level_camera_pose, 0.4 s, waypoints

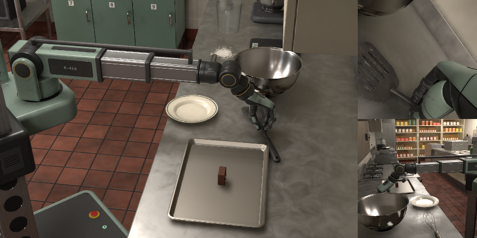R 259 1054 1546, 4 98 -21, 98 0 18, 3, tips 16 37 125, 21 55 125, 4 56 126, -13 53 121. Camera 1073, -1 55 84, 100 2 0
R565763636504598479598500518003t500500500i500500500m500500500r500500500

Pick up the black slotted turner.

R566763639505598480597500524000t501514495i499494498m500496498r500498500
